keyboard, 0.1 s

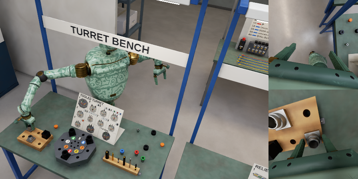R -735 1442 1243, -1 100 1, -91 -1 42, 56. L 316 1181 1615, 25 94 -21, -67 1 -74, 110. Base. Camera 1511, 4 63 78, 100 -7 0

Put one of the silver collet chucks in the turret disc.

R> x40
